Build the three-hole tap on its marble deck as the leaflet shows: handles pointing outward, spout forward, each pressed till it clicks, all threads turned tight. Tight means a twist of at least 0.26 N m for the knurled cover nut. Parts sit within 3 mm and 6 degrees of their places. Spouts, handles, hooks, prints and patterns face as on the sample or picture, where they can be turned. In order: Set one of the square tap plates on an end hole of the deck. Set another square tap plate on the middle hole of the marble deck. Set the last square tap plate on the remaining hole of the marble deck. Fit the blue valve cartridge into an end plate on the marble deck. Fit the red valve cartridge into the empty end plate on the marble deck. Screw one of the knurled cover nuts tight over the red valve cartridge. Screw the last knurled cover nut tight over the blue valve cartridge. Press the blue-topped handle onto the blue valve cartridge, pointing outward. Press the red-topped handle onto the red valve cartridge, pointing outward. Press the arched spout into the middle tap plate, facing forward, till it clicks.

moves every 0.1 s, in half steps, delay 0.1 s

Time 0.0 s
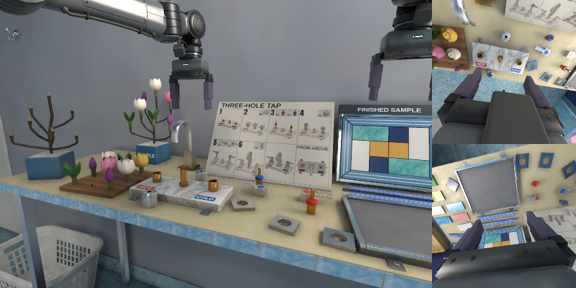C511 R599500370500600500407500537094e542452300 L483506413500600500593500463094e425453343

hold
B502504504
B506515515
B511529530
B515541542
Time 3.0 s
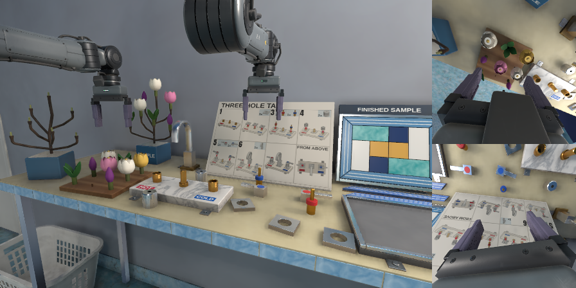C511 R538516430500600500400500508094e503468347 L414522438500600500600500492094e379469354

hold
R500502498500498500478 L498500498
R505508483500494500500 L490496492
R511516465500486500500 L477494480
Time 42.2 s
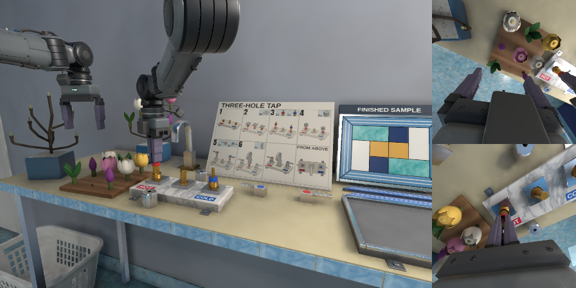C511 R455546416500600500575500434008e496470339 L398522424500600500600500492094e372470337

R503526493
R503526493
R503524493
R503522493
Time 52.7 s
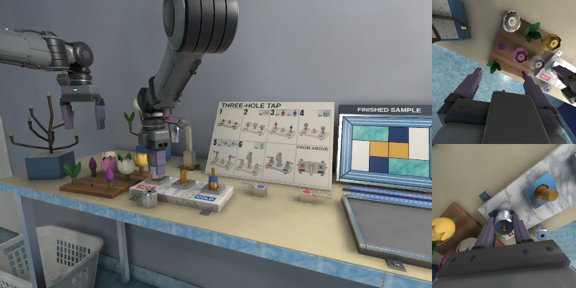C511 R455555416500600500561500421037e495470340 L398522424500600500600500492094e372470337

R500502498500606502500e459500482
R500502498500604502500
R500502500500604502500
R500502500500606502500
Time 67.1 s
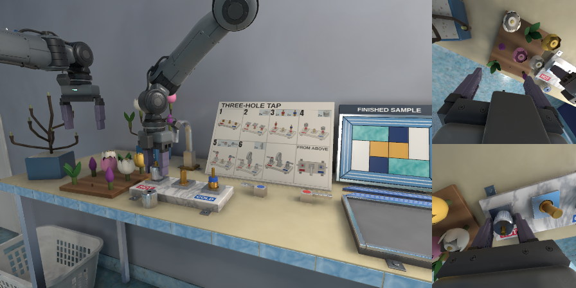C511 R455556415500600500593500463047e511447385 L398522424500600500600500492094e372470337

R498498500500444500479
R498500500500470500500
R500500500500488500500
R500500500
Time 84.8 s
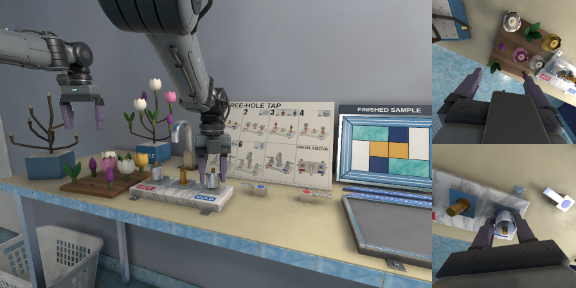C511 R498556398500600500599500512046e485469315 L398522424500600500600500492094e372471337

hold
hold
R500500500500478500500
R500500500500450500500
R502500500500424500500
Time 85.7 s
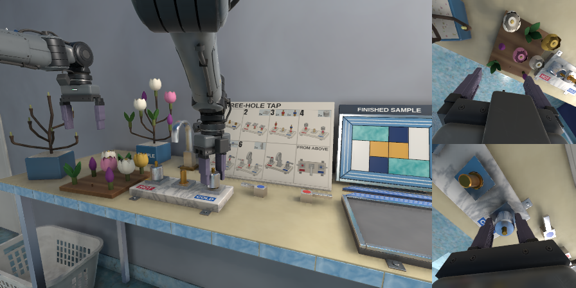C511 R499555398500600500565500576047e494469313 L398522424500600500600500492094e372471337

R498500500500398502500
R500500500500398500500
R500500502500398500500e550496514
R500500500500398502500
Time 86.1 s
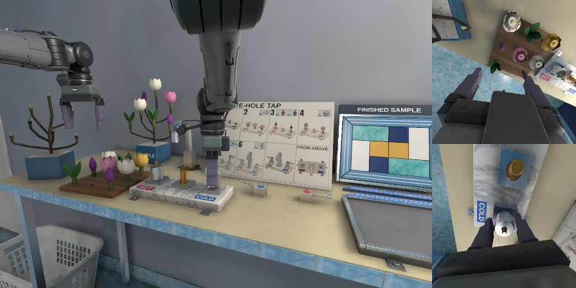C511 R499555398500600500492500600047e503469314 L398522424500600500600500492094e372471337

R502500500500398502500
R500500500500398500500e555492529
R500500500500398500500
R500500502498398500500
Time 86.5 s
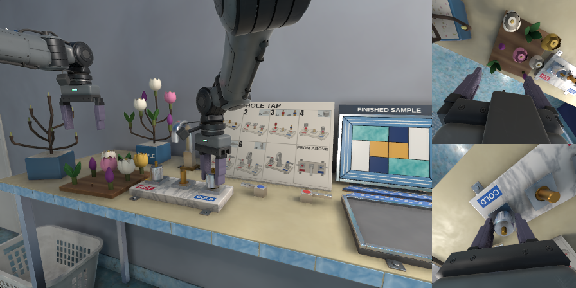C511 R499555398500600500424500565047e515467319 L398522424500600500600500492094e372470337

R500500500498398500500
R500500500500398502500
R500500500500398502500
R500500500500398500500
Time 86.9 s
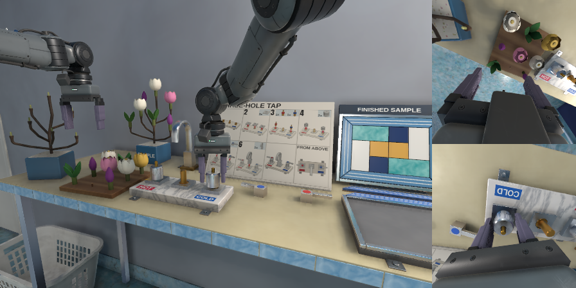C511 R499555398500600500400500491047e528464327 L398522424500600500600500492094e372470337

R500500500500398500500
R500500500500398500500
R500500500500398500500
R498500500500398500500
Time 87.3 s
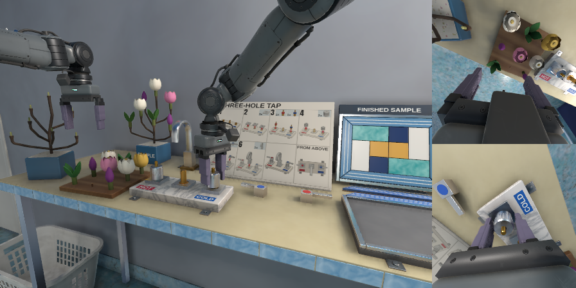C511 R499555398500600500436500423047e538458336 L398522424500600500600500492094e372470337

R500500500498398500500
R500500502498396500500
R500498502500396500500
R500498500500398500500
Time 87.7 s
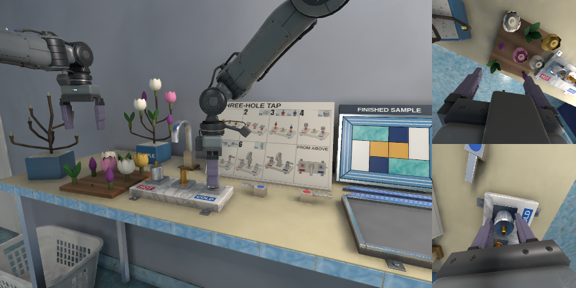C511 R499556398500600500509500400047e544453345 L398522424500600500600500492094e372470337

R500500498500398500500
R498500500500396502500
R500500500500396502500
R500500502500398500500
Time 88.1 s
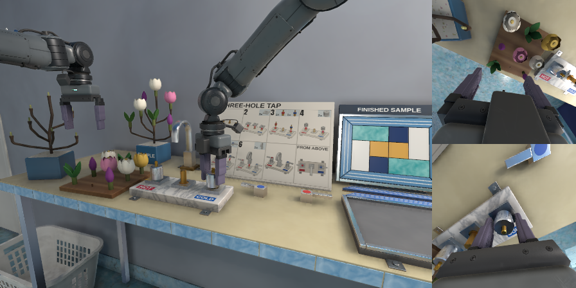C511 R499555398500600500577500437047e547448352 L398522424500600500600500492094e372470337

R500500500500402500500
R500500500500420500500
R500500500500444500479
R500500500500470500500
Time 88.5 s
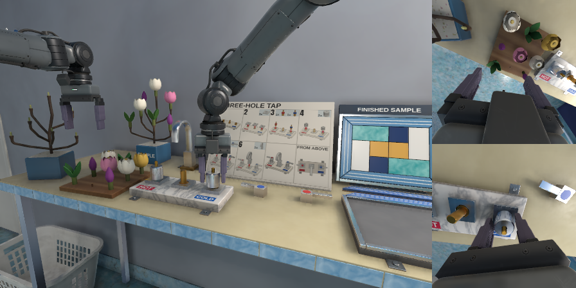C511 R499555398500600500600500503046e549444359 L398522424500600500600500492094e372470337

R500500500500488500500
hold
hold
hold
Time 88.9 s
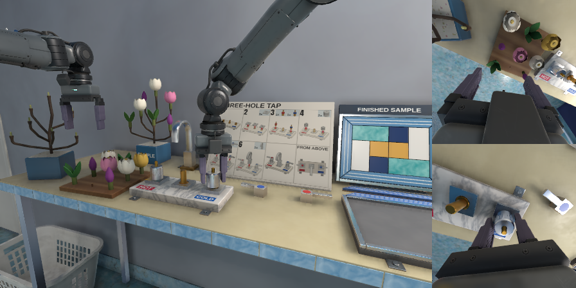C511 R499555398500600500599500517038e549443360 L398522424500600500600500492094e372470337

hold
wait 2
R500500500500524500500
R498500500500552500500
R498500500500578500500
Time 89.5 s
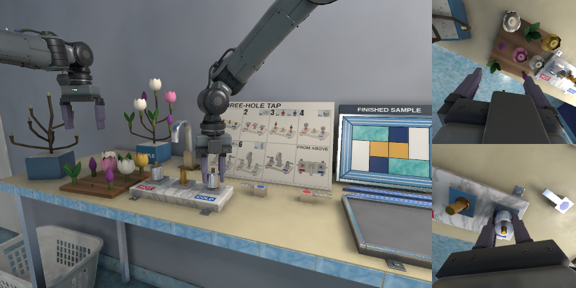C511 R499555398500600500600500510036e549443359 L398522424500600500600500492094e372470337

R498500500500596500500
R498500500500604500500
R500500500500606500500
R500500500500604500500
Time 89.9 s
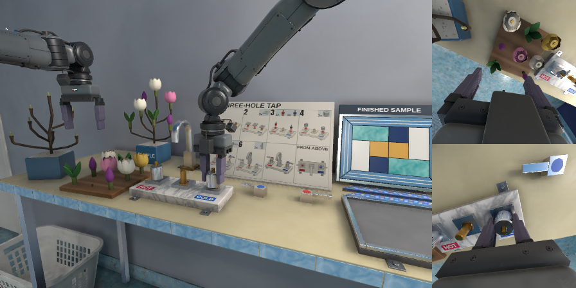C511 R499555398500600500583500445036e547447353 L398522424500600500600500492094e372470337

R500500500500604500500
R500500500500604500500
R500500500500604500500
R500500500500604500500
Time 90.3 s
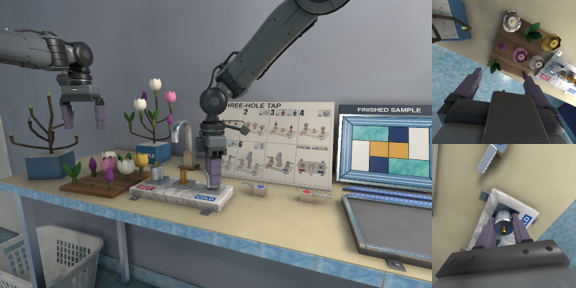C511 R499556398500600500519500402036e544452346 L398522424500600500600500492094e372470337

R500500500500606500500
R500500500500606500500
R500500500500604500500
R500500500500604500500
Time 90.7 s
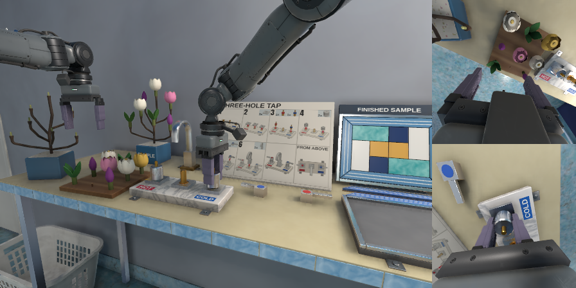C511 R499556398500600500442500418036e539458338 L398522424500600500600500492094e372470337

R500500500500604500500
R498500500500604500500
R498500500500606500500
R498500500500604500500
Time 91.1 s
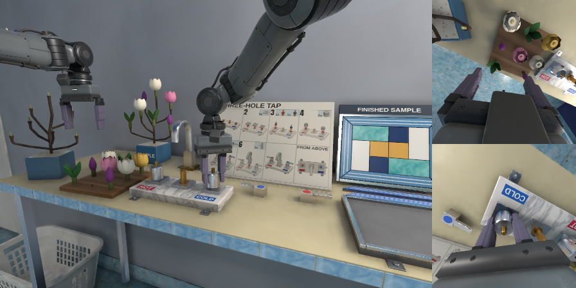C511 R499556398500600500401500484036e529463329 L398522424500600500600500492094e372470337

R498500500500604500500
R498500500500604500500
R498500500500604500500
R498500500500604500500e446510475
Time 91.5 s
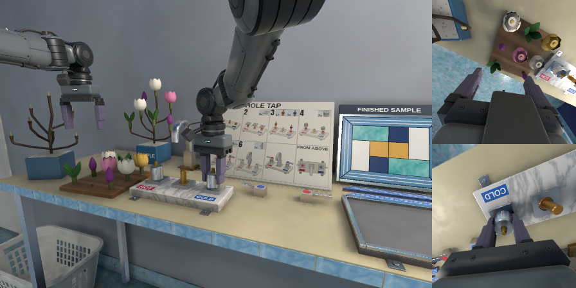C511 R499556398500600500420500560036e516467320 L398522424500600500600500492094e372470337

R498500500500604500500
R498500500500604500500
R498500500500604500500
R498500500500604500500e455502491
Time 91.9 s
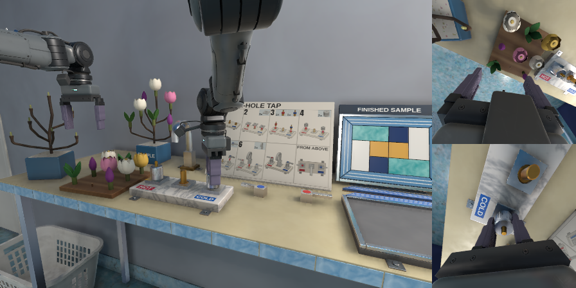C511 R499556398500600500487500599036e504469315 L398522424500600500600500492094e372471337

R498500500500604500500
R498500500500604500500
R498500500500604500500
R498500500500604502500e458500507
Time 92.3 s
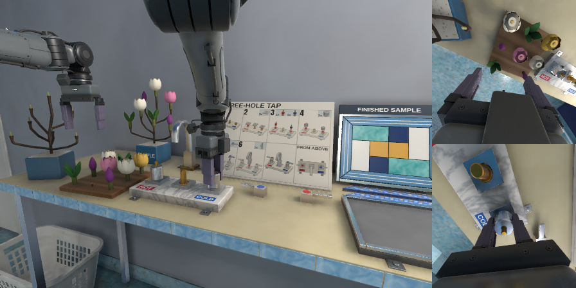C511 R499556398500600500562500578036e495469313 L398522424500600500600500492094e372471337

R498500500500600500500
R498500500500582500500
R498500500500558500511
R498500500500530500500
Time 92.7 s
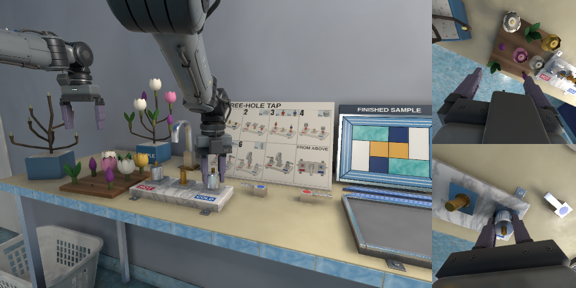C511 R499556398500600500599500517036e486469315 L398522424500600500600500492094e372471337

R498500500500510500500
hold
hold
hold
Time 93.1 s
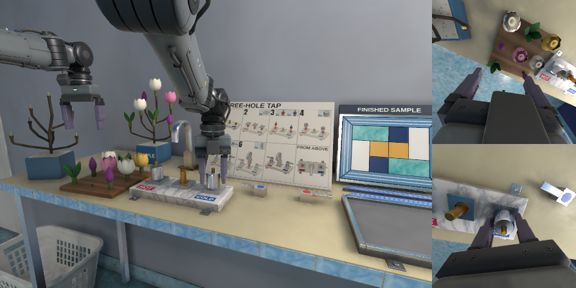C511 R499556398500600499600500502047e484469316 L398522424500600500600500492094e372471337

hold
hold
hold
R500500502500474500500
R500500502500446500500
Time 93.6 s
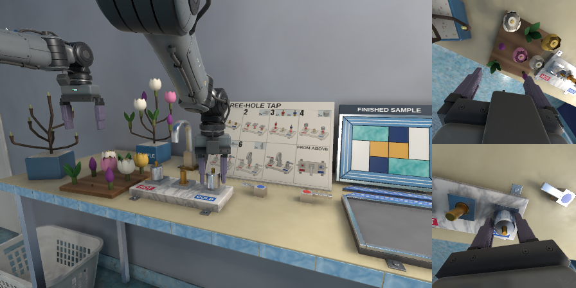C511 R499556398500600500600500503047e484469316 L398522424500600500600500492094e372471337

R502500500500422500500
R500500500500404502500e540500487
R500500500500396502500
R502498500500394500500
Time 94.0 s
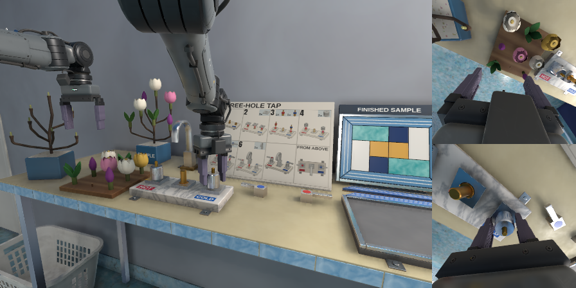C511 R499556398500600500583500556047e491469314 L398522424500600500600500492094e372471337

R498498500500394502500
R498500500500394502500
R500500502500394502500e549498510
R502500502500394500500
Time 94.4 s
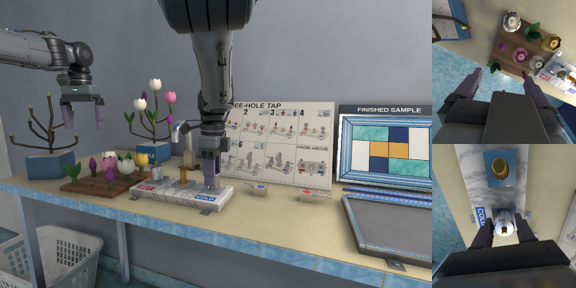C511 R499556398500600500516500599047e500469314 L398522424500600500600500492094e372471337

R502500500500394500500
R498500500500394502500
R498500500500394502500
R500500500500396500500
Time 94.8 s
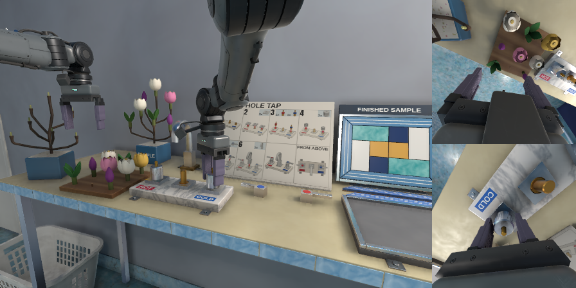C511 R499556398500600500439500579047e513468318 L398522424500600500600500492094e372471337

R502500500498396500500e562484542
R500500500498394500500
R500500502500394500500
R500500500500394502500
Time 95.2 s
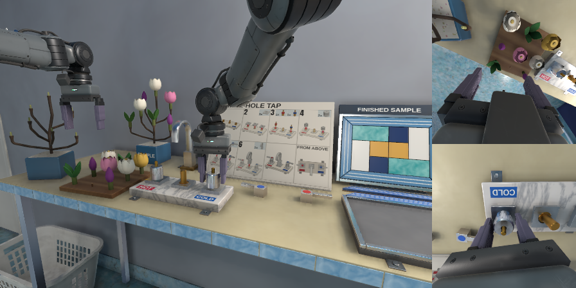C511 R499556398500600500400500510047e526465326 L398522424500600500600500492094e372470337

R500500500500394502500
R500500500500394500500
R500500500500394500500
R500500500500394500500
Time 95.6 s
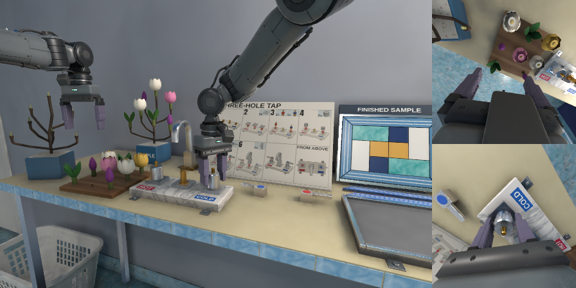C511 R499556398500600500425500434047e537459336 L398522424500600500600500492094e372470337

R500500500500394500500
R500500500500394500500
R500500500500394500500
R500500500500394500500
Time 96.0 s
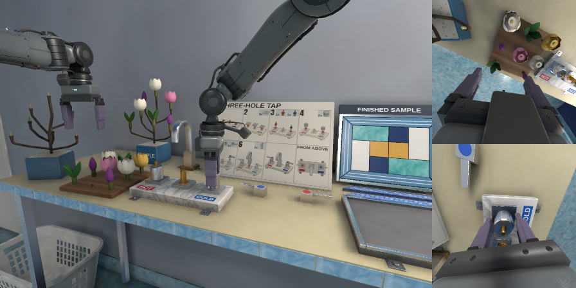C511 R499556398500600500496500400047e544453344 L398522424500600500600500492094e372470337

R500498502500394500500
R498498502500394500500
R498500500500394500500
R500500500500396500500
